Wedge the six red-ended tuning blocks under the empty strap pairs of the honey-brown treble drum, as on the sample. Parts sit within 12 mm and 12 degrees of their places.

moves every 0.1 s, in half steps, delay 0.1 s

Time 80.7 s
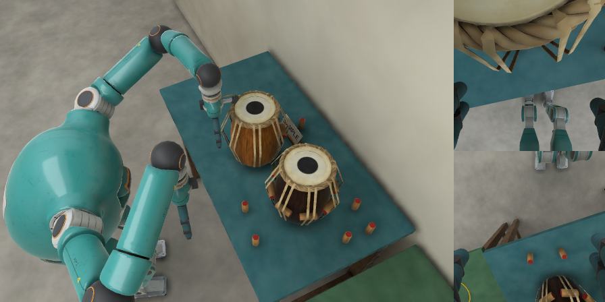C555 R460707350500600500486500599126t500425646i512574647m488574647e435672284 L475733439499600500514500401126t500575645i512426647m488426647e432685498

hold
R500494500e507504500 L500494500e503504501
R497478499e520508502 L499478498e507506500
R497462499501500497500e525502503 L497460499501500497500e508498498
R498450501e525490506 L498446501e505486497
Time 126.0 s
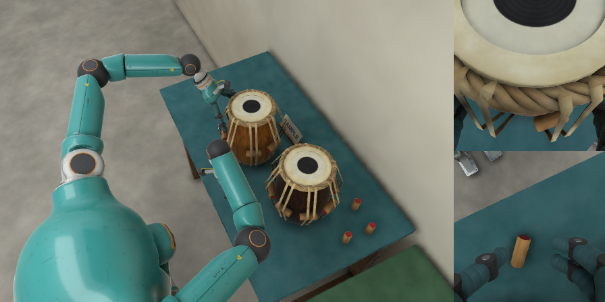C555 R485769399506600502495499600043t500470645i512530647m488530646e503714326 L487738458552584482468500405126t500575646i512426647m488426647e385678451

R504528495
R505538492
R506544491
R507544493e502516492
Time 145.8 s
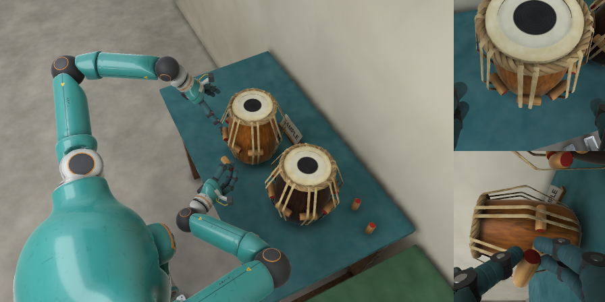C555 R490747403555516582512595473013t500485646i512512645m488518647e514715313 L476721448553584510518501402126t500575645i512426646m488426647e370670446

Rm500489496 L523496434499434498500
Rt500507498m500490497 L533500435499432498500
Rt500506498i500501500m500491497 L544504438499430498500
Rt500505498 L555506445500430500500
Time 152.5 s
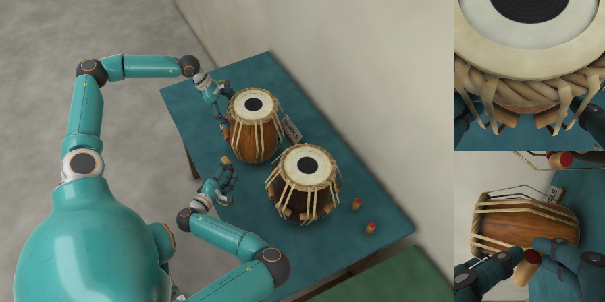C555 R490747403555516582512595473012t500485646i512510645m488519647e514715313 L487738458552584485473500404090t500552646i512446646m488442647e384678451

Rt500503499i500503501m500493498
hold
L499500494
Lt500479499i500528499m500519501
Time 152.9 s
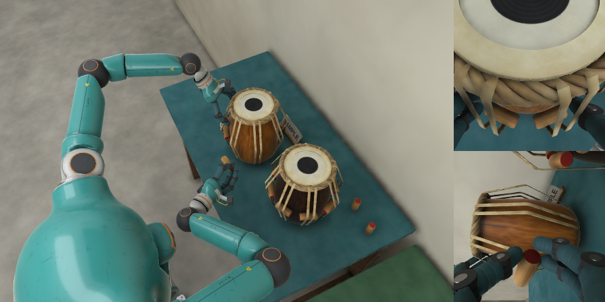C555 R490747403555516582512595473014t500484646i512513645m488518647e514715313 L487738459552584483469500405090t500551646i512446646m488442647e385679451

R502498503500502500500 Lt500491500i500512500m500508501
R507496507499504498500 Lt500501500i500499500m500500501
R510496513499508498500 L499498494t500502500i500498500m500499500
R513494518496510498500 Lt500504500i500498500m500499500
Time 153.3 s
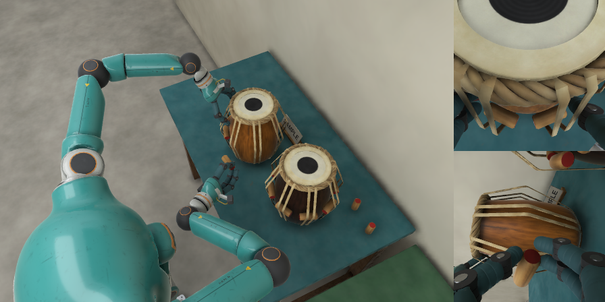C555 R490746404556516581512595472014t500484646i512513645m488518647e514715313 L487738459552584483468500405092t500551646i512444646m488439647e385679451

R511494519496508498500 Lt500505500i500498500m500498500
R511496514497508499500 Lt500511501i500490501m500492501
R506498506 Lt500519501i500485501m500491501
R501498502 Lt500515501i500486501m500490500
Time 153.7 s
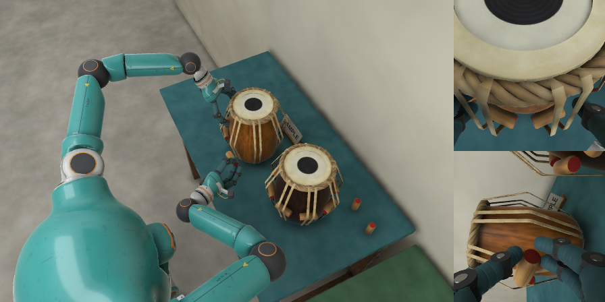C555 R493745407562517577512594469014t500484646i512513645m488518647e511714316 L487738459552584482467500406104t500557646i512438646m488434647e385679451

Lt500509500m500496500
Lt500505499i500498500
Li500501500m500501500
hold
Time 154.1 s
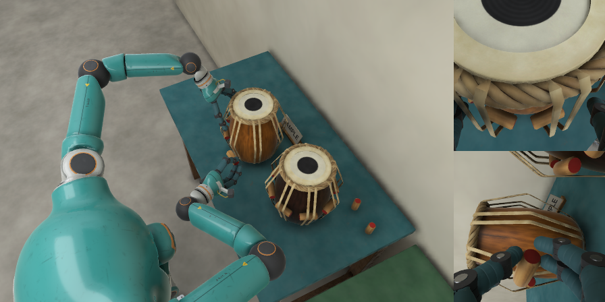C555 R493745408562518576511594469014t500484646i512513645m488518647e511714317 L487738458551584482466500406126t500573647i512424646m488425647e385679451

R503502498500498500500 Li500501500
R510508496500496500500
R515512498503494501500
R524514504503492501500
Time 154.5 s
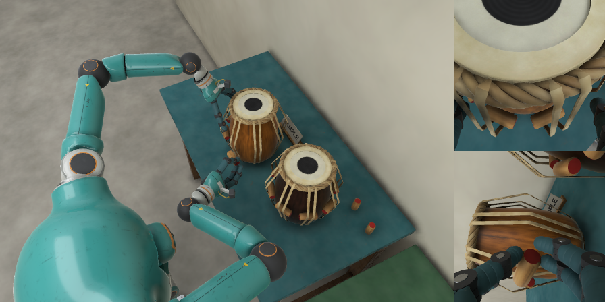C555 R495746407561518577512594469014t500484646i512513645m488518647e513714315 L487738458551584482466500406126t500575646i512426647m488426647e385679451

R530512514501492502500
R531506528500494500500
R532502537500494500500
R526500538500494500500
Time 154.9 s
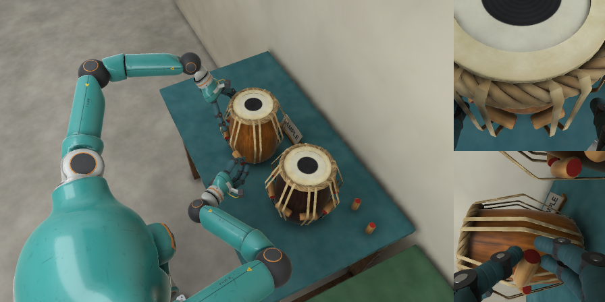C555 R500748410557517580513595471014t500484646i512513645m488518647e515713313 L487738458551584482467500406126t500575646i512426647m488426647e385679451

R517500536500492500500
R505500535500486500500
R498500532500482500500
R495502526500478500500
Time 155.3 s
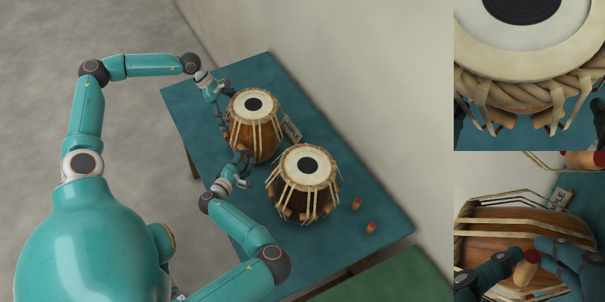C555 R503748420550517585515595472014t500484646i512513645m488518647e515711313 L487738458551584482467500406126t500575646i512426647m488426647e385679451

R491500524500478500500
R490500522500478500500
R488498522500482500500e504488502
R488500519500486500500e500490507
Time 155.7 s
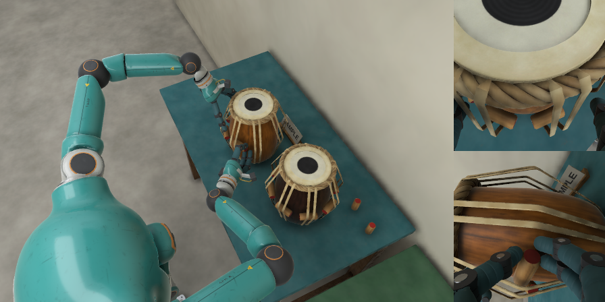C555 R501748425536517592520595475014t500484646i512513645m488518647e516709313 L487738458551584482467500406126t500575646i512426647m488426647e385679451

R488504515500490500500
R492508510500494500500
R496516505500496500500
R498522504
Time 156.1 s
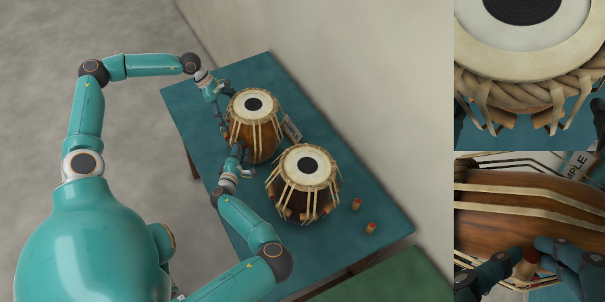C555 R499749428531517594521595476014t500484646i512513645m488518647e515709314 L487737458551584482467500406126t500575646i512426647m488426647e385679451

R501526502
R501524502
R500520500
R500514500
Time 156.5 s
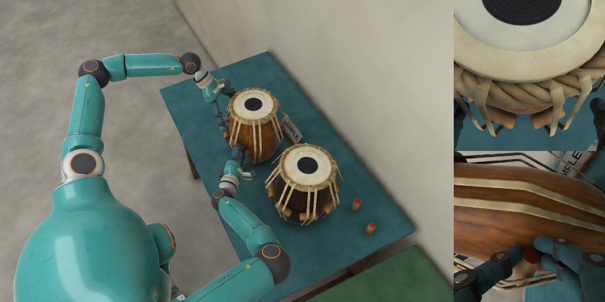C555 R499754429530517594522595476014t500484646i512513645m488518647e514713314 L487738458551584482467500406126t500575646i512426647m488426647e385679451

R500508500
R500504500
hold
hold
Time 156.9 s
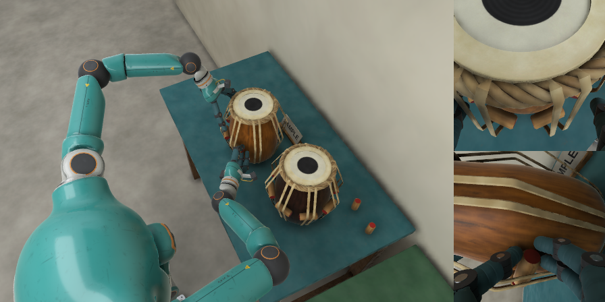C555 R499756428530517594522595476014t500484646i512513645m488518647e513715314 L487738458551584482467500406126t500575646i512426647m488426647e385679451

Rt500503498m500494498 L494492501
R498498497t500501499m500498499 L488482503
R495498491t500499500m500501500 L479466508
R491498482t500498500i500502500m500502500 L473454510
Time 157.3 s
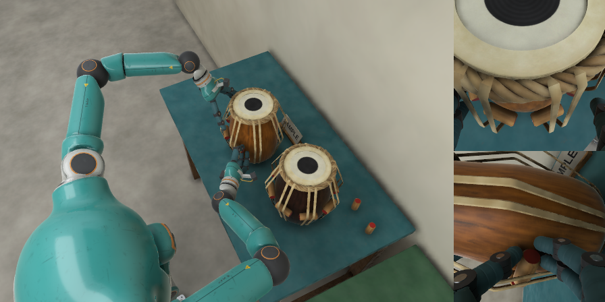C555 R499756428530517594522595476015t500484646i512513645m488518647e514715314 L486736459551584482467500406126t500575646i512426647m488426647e384678451

R486496466t500497500i500504500m500503500 L469450507500496500500
R483492449t500491500i500509500m500507500 L471454502500488500500
R481490427500496496500t500487500i500514501m500512500 L474462492500476500500
R486486408499492487500m500508500 L479472480500464500500
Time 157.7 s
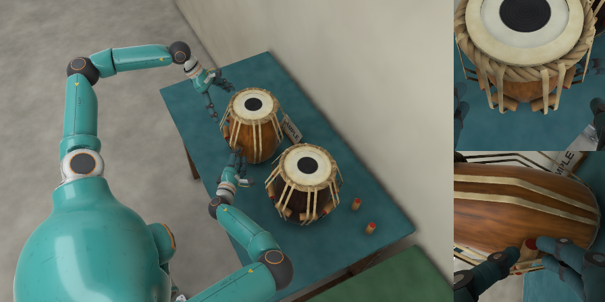C555 R496755421529517594521595476022t500480646i512516645m488522647e516714310 L480726460552584484470500405126t500575646i512426647m488426647e378674449

R495486393499488479500i500509501e543470429 L485480467500456500500
R503488383498482473500e542462416 L491486459498452501500
R513492379496480467500e541460402 L499492452498450501500
R521494381497480464500e532458396 L505496447500448500500
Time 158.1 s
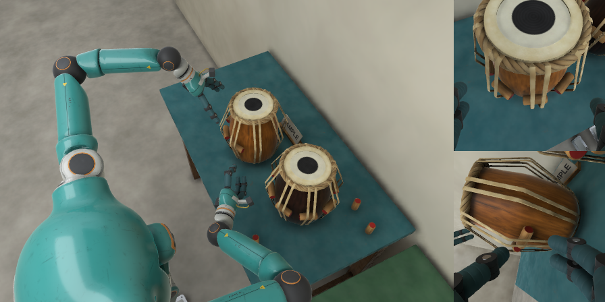C555 R494753399523515596536590477042t500469646i512528647m488529647e525708295 L476721454554584500500500400126t500575646i512426647m488426647e370671446

R534498383498482462500e525456391 L514506447499448498500
R547498389497484460500e515452387 L523510449499450498500
R560504395495490461500e507456388 L527522460498456501500
R573504401495494461500e497456392 L529526475497464499500
